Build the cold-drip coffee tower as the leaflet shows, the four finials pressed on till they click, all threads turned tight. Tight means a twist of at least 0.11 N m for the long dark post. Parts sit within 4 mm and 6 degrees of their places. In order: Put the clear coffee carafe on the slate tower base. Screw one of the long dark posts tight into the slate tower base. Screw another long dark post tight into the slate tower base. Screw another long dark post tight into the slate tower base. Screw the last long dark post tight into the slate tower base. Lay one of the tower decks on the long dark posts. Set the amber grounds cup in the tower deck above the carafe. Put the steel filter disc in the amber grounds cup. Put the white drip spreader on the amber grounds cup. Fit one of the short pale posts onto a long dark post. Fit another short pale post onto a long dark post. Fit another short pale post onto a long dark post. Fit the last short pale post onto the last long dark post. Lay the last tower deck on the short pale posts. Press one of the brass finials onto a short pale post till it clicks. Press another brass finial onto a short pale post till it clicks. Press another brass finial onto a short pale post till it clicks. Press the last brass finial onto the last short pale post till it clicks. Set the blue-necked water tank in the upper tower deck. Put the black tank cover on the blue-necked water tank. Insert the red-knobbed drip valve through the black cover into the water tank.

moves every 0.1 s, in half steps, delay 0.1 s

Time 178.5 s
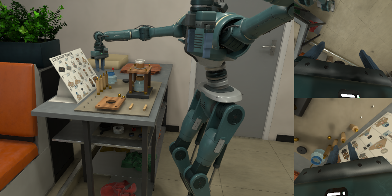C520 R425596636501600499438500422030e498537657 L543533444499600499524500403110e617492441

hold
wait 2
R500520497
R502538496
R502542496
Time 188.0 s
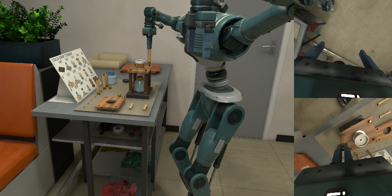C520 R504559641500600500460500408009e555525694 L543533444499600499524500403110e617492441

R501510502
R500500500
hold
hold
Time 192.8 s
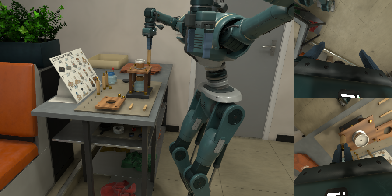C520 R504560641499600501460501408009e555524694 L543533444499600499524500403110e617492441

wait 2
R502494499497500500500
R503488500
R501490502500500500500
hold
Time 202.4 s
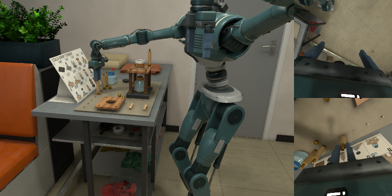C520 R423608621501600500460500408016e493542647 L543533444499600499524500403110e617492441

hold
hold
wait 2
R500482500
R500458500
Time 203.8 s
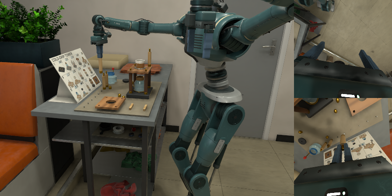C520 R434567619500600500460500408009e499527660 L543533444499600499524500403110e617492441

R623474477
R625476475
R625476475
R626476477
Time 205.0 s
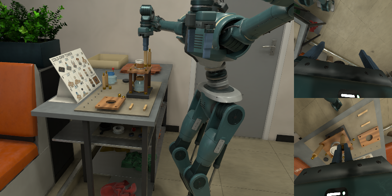C520 R500558607500600500460500408009e516524678 L543533444499600499524500403110e617492441

hold
hold
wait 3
R500502503
R498504504
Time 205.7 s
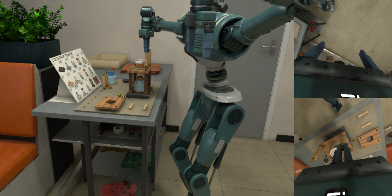C520 R501559607501600500460500408009e516524678 L543533444499600499524500403110e617492441

R498506504
R497508503
R498508501
R500508500
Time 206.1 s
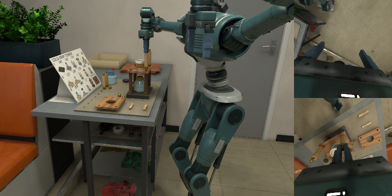C520 R500560608501600500460500408009e517525679 L543533444499600499524500403110e617492441

R500508500
R500508500
R500508500
R500510500
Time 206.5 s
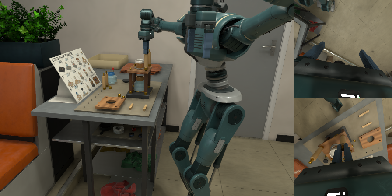C520 R500562608501600500460500408009e518526679 L543533444499600499524500403110e617492441

R500510500
R500508500
R500500500
hold
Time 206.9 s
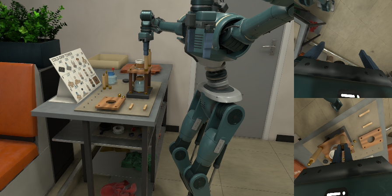C520 R500564608500600500460500408009e518526679 L543533444499600499524500403110e617492441

hold
hold
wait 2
R500500500500500500515
hold
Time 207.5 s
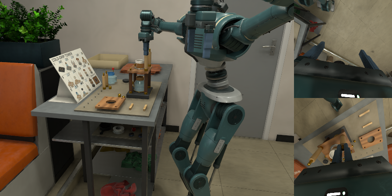C520 R500564608501600500460500408009e518526679 L543533444499600499524500403110e617492441

hold
hold
hold
hold
R488486507500504500500
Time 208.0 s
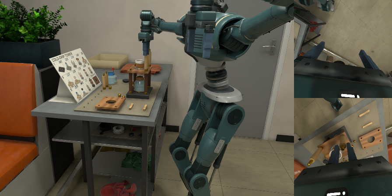C520 R500564608501600500460500408024e518526679 L543533444499600499524500403110e617492441

R473478517500510500506
R444498533500522500500
R418524549500534500500
R405540557500540500500
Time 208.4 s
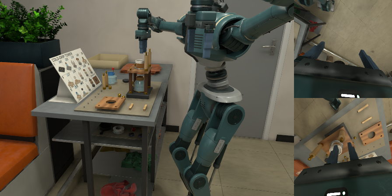C520 R493562612501600500452500412030e519526680 L543533444499600499524500403110e617492441

R400546561501542502500
R400548561501542502500
R399550560500542503500
R399550560500542503500
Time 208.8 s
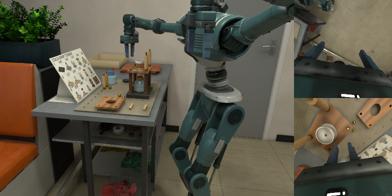C520 R472571624501600500427501432030e520529681 L543533444499600499524500403110e617492441

R397548561501542502500
R397548561501542502500
R399550560501542502500
R402550557503540503500e455512457
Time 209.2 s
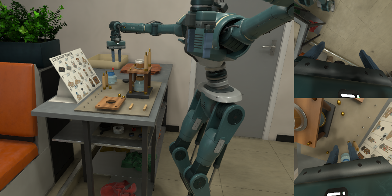C520 R449582638501600499409501459030e514532676 L543533444499600499524500403110e617492441

R405550555503538503500e450508448
R429548540500528503500
R455542524500518503500
R479526512
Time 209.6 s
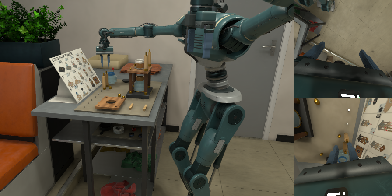C520 R430593649501600499401501485030e504535666 L543533444499600499524500403110e617492441

hold
R498502501501500502500
R500500500
hold
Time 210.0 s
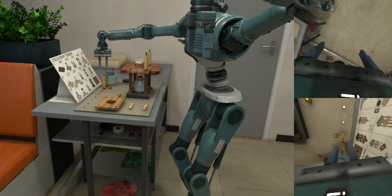C520 R428596650500600499401500488030e502536664 L543533444499600499524500403110e617492441

hold
hold
R499520496500502500500
R498540494
R498544494
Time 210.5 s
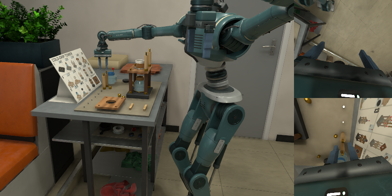C520 R428598650500600499401500489030e502537663 L543533444499600499524500403110e617492441

R499538498502500499500
R500530500
R500522500
hold
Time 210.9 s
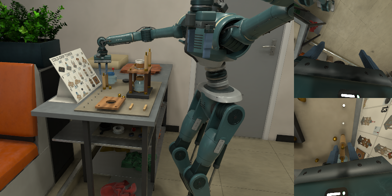C520 R428607649501600500401501489030e501540661 L543533444499600499524500403110e617492441

hold
R500500500498500501470
hold
R500500500500500500500
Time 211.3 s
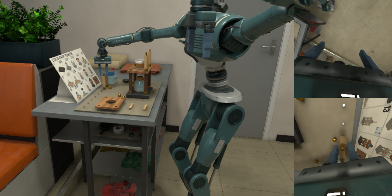C520 R428608649500600500401500489025e501541661 L543533444499600499524500403110e617492441

hold
hold
hold
hold
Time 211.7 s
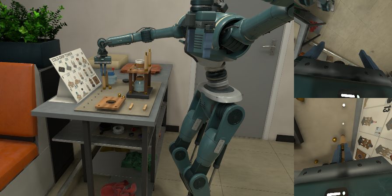C520 R428608649500600500401500489009e501541661 L543533444499600499524500403110e617492441

hold
R500480500
R502456499
R509430492
R522412482
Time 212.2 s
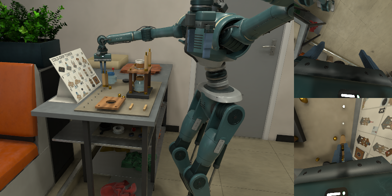C520 R428602649500600500401500489009e501539662 L543533444499600499524500403110e617492441

R543410465
R566416448
R580424437
R586430432
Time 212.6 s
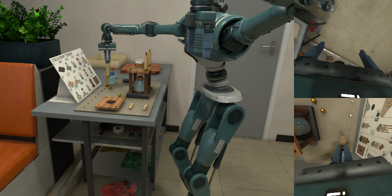C520 R439582640499600500401499489009e507532670 L543533444499600499524500403110e617492441

R587434429
R585434430
R586432432
R585434430
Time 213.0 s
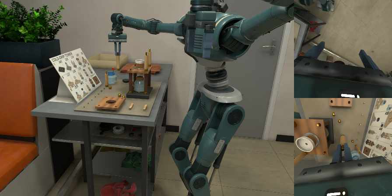C520 R458567625499600500401499489009e513528675 L543533444499600499524500403110e617492441

R580444434
R571460442497498497500
R548490461
R528516477
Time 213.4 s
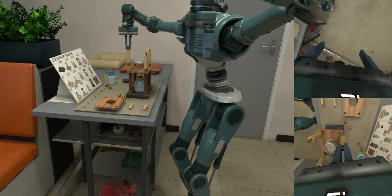C520 R474556613500600500401500488009e512525675 L543533444499600499524500403110e617492441

R511518488
hold
hold
hold
hold
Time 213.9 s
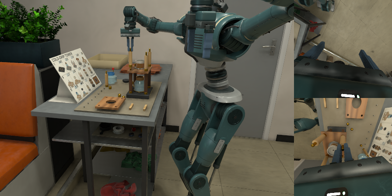C520 R477559611501600499401501488009e511526674 L543533444499600499524500403110e617492441

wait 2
R501502502
R501504504
R499506506
R500508503
R500508500
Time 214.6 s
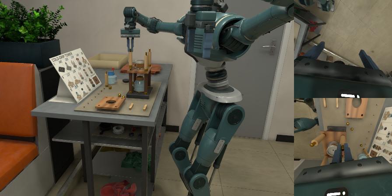C520 R477560611501600499401501488009e512527675 L543533444499600499524500403110e617492441

R500508500
R500510500
R500510500
R500510500
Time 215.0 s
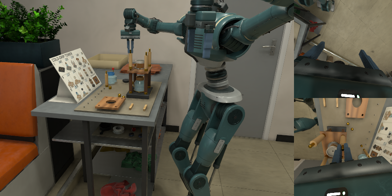C520 R477562611501600500401501488009e512527675 L543533444499600499524500403110e617492441

R500510500
R500508500
R500508500
R500508500
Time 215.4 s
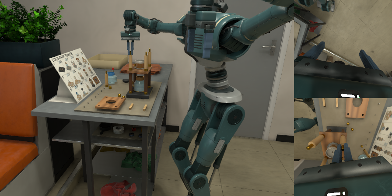C520 R477564611500600500401500488009e513528675 L543533444499600499524500403110e617492441

R500500500
hold
hold
hold
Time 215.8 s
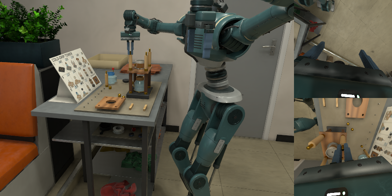C520 R477564611500600500401500488009e513528675 L543533444499600499524500403110e617492441

hold
hold
R500500500500500500515
hold
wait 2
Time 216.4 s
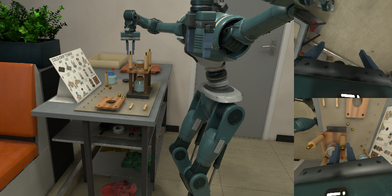C520 R477564611500600500401500488024e513528675 L543533444499600499524500403110e617492441

hold
hold
R497470503500504500500
R492442509501510502500
R474452529500528503500
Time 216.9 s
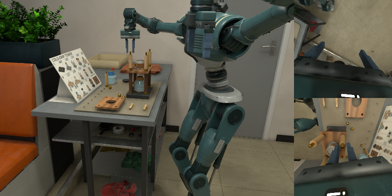C520 R476559612500600500400500490024e512527675 L543533444499600499524500403110e617492441

R457482551498550504506
R441520569499568506500
R431548580499578506500
R426560584498582507500
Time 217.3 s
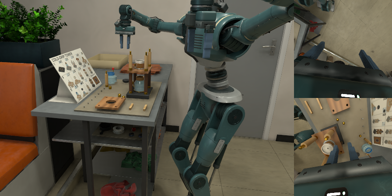C520 R465559624497600500405497532030e515526677 L543533444499600499524500403110e617492441

R426562584498582507500
R428564585496582508500
R428562585496582508500
R425562585495584509500
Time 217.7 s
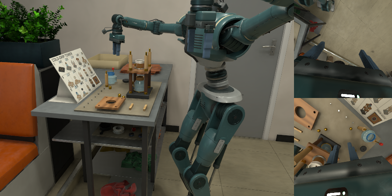C520 R449572642493600500443496582030e518529680 L543533444499600499524500403110e617492441

R427562581495582509500
R433566576495574509500e483510486
R441568567495564509500
R459562544495544507500
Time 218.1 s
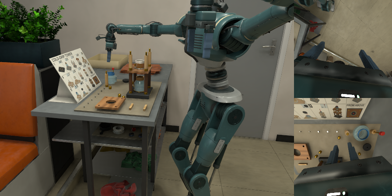C520 R434586660488599502499498600030e515532677 L543533444499600499524500403110e617492441

R479556522498522504500
R491534508500508503500
R497512503
hold
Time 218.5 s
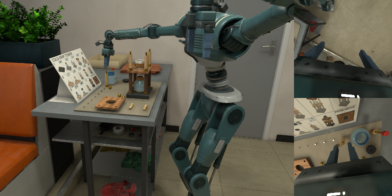C520 R430596665486599502515500599030e512536674 L543533444499600499524500403110e617492441

hold
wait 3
R500520497
R499540496499502498500
R497544497
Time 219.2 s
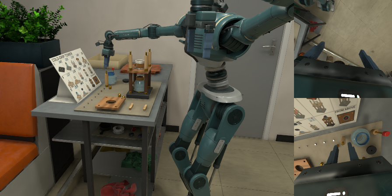C520 R430598664486599502515500599030e512536674 L543533444499600499524500403110e617492441

R499538498
R500530500
R500522500
hold
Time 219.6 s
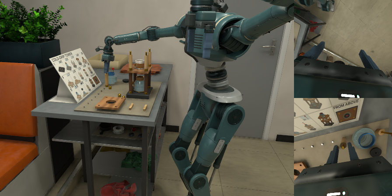C520 R430606664487599501516501599030e511539672 L543533444499600499524500403110e617492441

R500502500
R500500500500500500470
hold
hold
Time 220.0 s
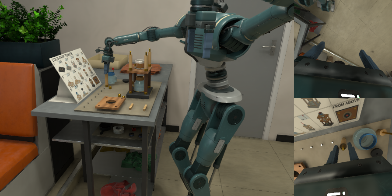C520 R429608664487599501516501599026e511540672 L543533444499600499524500403110e617492441

hold
hold
hold
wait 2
R500480500
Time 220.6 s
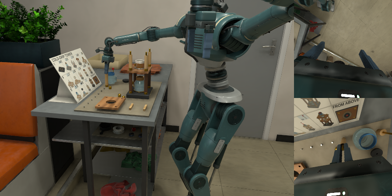C520 R429608664487599501516501599009e511540672 L543533444499600499524500403110e617492441

R500458500
R500432500
R503412497
R518396493500498500500
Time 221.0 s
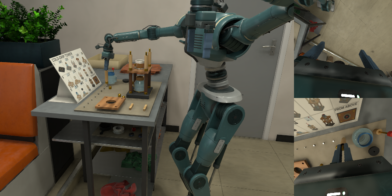C520 R429599664487599501515501599009e511537673 L543533444499600499524500403110e617492441

R536392484500494500500
R562408475500490500500
R586426466499488498500
R599444460499486498500
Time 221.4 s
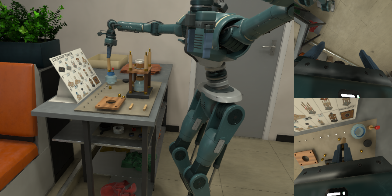C520 R437577660486599501511500599009e518530679 L543533444499600499524500403110e617492441

R604452456499484498500
R605456455500484497500
R604456456500484497500
R601460459497484497500
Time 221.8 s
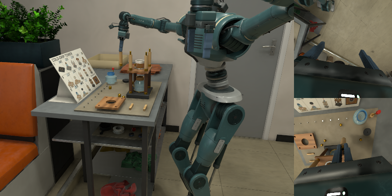C520 R460565652486599500500500600009e532527688 L543533444499600499524500403110e617492441

R590468462497486497500
R567484471499490498500
R540502483499494498500
R518506490499496498500
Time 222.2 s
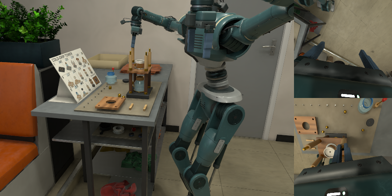C520 R479558644486599499490500599009e542525691 L543533444499600499524500403110e617492441

R506502498
hold
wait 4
R500502500
R500504503
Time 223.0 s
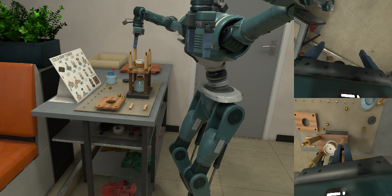C520 R481559643487599498488500599009e544524692 L543533444499600499524500403110e617492441

R499506506
R500508503
R500508500
R500508500
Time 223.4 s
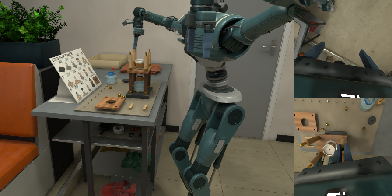C520 R481560644487599498488500599009e545524692 L543533444499600499524500403110e617492441

R500510500
R500510500
R500510500
R500508500
